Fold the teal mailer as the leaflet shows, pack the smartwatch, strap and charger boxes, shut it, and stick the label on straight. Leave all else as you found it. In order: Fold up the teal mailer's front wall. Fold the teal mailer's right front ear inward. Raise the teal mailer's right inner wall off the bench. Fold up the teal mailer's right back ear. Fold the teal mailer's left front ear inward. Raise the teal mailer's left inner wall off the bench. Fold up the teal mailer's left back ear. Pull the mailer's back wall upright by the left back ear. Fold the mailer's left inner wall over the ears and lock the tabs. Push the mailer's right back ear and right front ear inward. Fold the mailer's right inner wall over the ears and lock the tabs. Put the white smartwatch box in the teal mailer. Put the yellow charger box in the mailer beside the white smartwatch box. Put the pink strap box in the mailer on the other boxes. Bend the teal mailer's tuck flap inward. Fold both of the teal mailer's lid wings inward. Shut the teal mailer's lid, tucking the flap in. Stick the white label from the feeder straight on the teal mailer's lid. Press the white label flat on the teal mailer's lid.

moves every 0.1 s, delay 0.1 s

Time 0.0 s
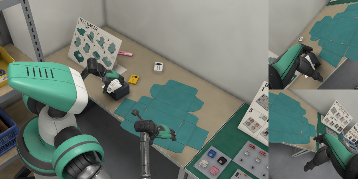C544 R529778449500600500585499552096t515488623i521606624m504606625r487607622l472604602e503776364 L468779538499600500414499448096t515512623i521394624m504394625r487393622l472396602e395795537

hold
Lm500502500
Li498500500m500519499r500511501l500502501
Li496500500m500544485r500542494l502524507
Li495500500m501554462r502563467l506554496
Lm502540457r503550448l507560468
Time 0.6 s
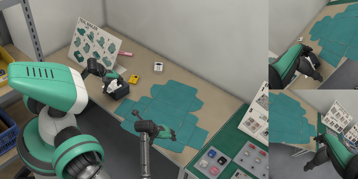C544 R529778449500600500585499552096t515488623i521606624m504606625r487607622l472604602e503776364 L468779538499600500414499448080t515512623i517394624m504440608r488439612l474425609e395795537

Li498500500m502517470l505537455
Lm501504488l501510466
Lm500501494l500500486
Lm500500495r500499495l500499494
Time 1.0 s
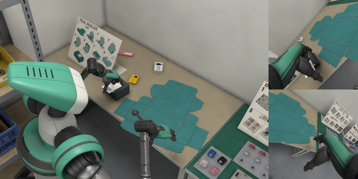C544 R529778449500600500585499552096t515488623i521606624m504606625r487607622l472604602e503776364 L468779538499600500414499448072t515512623i515395624m506457578r490461570l478462563e395795537

Rm500498500
Ri498500500m500481499r500489501l500498501 Lr500500498
Ri496500500m500456485r500458494l502476507 Lr500500499
Ri495500500m502445462r502437467l506446496
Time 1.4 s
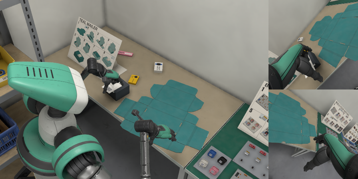C544 R529778449500600500585499552091t515488623i519605624m504583622r487589622l472597606e503776364 L468779538499600500414499448072t515512623i515394624m506457574r490460567l479461560e395795537

Rm502460457r503451448l507440468
Ri498500500m502484470l505463455
Rm501496488l501490466
Rm500499494l500500486
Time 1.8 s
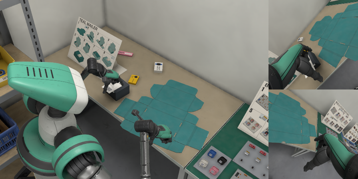C544 R529778449500600500585499552072t515488623i515605624m506543579r490540571l478538564e503776364 L468779538499600500414499448072t515512623i515394624m506457574r490460566l479461560e395795537

Rm500500495r500500495l500501494
R500496500 L500496500e499496501
R499487500e497492502 L499488500e496486501
R499478499501500499500e494484502 L499478499e493475501
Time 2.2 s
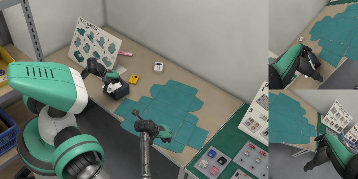C544 R529777449500600500585500552072t515488623i515606624m506544574r490540566l479539560e503775365 L468777538499600500414499448072t515512623i515394624m506457574r490460566l479461560e395792538

R499474499e493479502 L499474499501500499500e492470500
R499477500500500500500e494479502 L499476499e492471500
R500482501e494482503 L500482501500500500500e491475499
R501491501e494491503 L501491501499500501500e493483500
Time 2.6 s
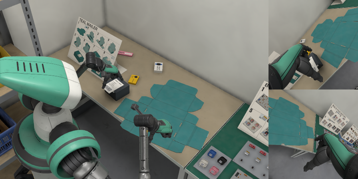C544 R529767449501600501585499552072t515488623i515606624m506544574r490540566l479539560e500767366 L468768538500600501414500448072t515512623i515394624m506457574r490460566l479461560e392781538

hold
R500502500
hold
hold
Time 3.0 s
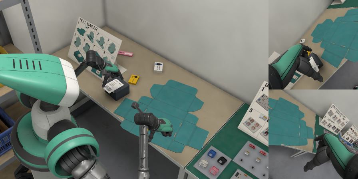C544 R529767450501600501585499552072t515488623i515606624m506544574r490540566l479539560e499766366 L468768538499600500414499448072t515512623i515394624m506457574r490460566l479461560e391779538

L500499500
B500499501
B501494508
B503486521
B506476536
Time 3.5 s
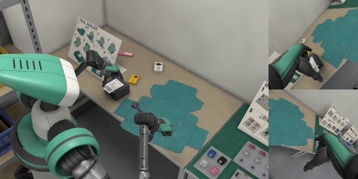C544 R529766451501600501585499553072t515488623i515606624m506544574r490540566l479539560e502766366 L467767538499600500415499447072t515512623i515394624m506457574r490460566l479461560e390779536

B509467550
B511458561
B513452570
B514448577
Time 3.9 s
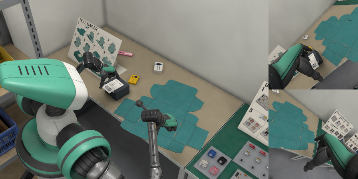C544 R537767458501600501576499565072t515488623i515606624m506544574r490540566l479539560e524766372 L462767536499600499424499435072t515512623i515394624m506457574r490460566l479461560e386779521

B516447581
B515447581
B515449577
B513452571
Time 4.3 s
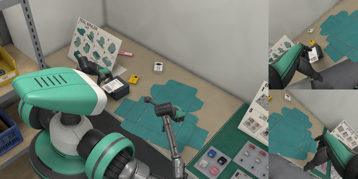C544 R545767472500600501560499580072t515488623i515606624m506544574r490540566l479539560e551766385 L456767532499600499440499420072t515512623i515394624m506457574r490460566l479461560e384779500

B512458562
B509465551
B506475538
R498499501 B503484523
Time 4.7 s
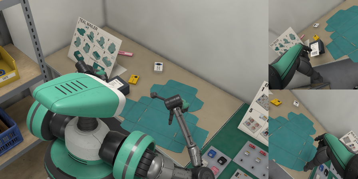C544 R550767483500600501546499589072t515488623i515606624m506544574r490540566l479539560e568766397 L452767527499600499453499411072t515512623i515394624m506457574r490460566l479461560e385779486

hold
hold
hold
hold
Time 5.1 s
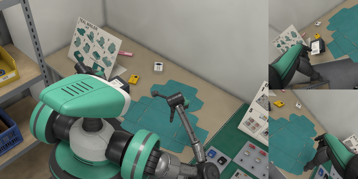C544 R550767485500600501544499590072t515488623i515606624m506544574r490540566l479539560e570766398 L451767527499600499456499410072t515512623i515394624m506457574r490460566l479461560e386779485

hold
hold
L501502500
L506508502501499500500
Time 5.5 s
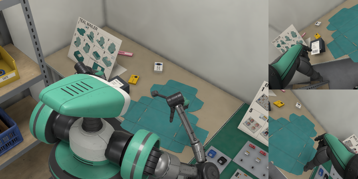C544 R550767485500600501544499590072t515488623i515606624m506544574r490540566l479539560e570766398 L451767527499600499456499410072t515512623i515394624m506457574r490460566l479461560e386779484

L513518503503498500500
L522529504505497499500
L529540502507498499500e503515481
L535548497509499499500e504518476
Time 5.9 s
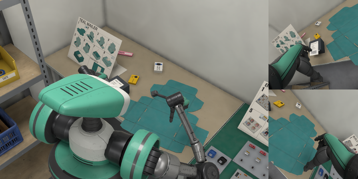C544 R550767485500600501544499590072t515488623i515606624m506544574r490540566l479539560e570766398 L457776528500600504458503409072t515512623i515394624m506457574r490460566l479461560e386783480

L540553488511502499500e503519471
L543555478513505498500e501518468
L545553466514508497500e500518465
L546548455514512496500e499516464
